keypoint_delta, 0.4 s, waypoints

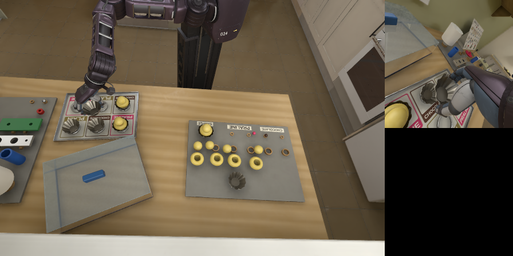R -336 640 422, 0 100 0, -89 0 -46, 54, tips 13 6 104, 20 73 105, 5 72 105, -8 35 48, -18 35 43. Base. Camera 770, 6 87 48, 100 -7 0

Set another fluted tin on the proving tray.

R393512571493499479509499522t500507500i499496500m500496499r500500500l500500500 B500500500
